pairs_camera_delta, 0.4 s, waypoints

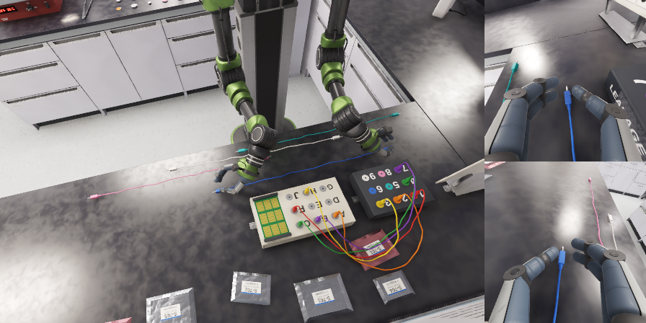R -76 82 966, -80 46 39, -37 -89 28, 20, tips 0 -19 145, 12 18 147, -12 18 147. L 561 -70 1013, 86 6 51, 11 95 -30, 19, tips 0 19 145, 12 -18 146, -12 -18 146. Base. Camera 920, -6 -51 -86

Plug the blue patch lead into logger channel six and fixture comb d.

R: position x=+1 y=+22 z=+31 grip=+1 thumb thumb_x=+0 thumb_y=+1 thumb_z=+0 index index_x=+0 index_y=-1 index_z=-1 middle middle_x=+0 middle_y=+0 middle_z=+0 | L: position x=+3 y=+19 z=+31 rotation rx=-0.4 ry=-0.1 rz=+0.7 grip=+1 thumb thumb_x=+0 thumb_y=+0 thumb_z=+0 index index_x=+0 index_y=+0 index_z=+0 middle middle_x=+0 middle_y=+0 middle_z=+0 | base forward=+0 left=+0 turn_left=+0.0
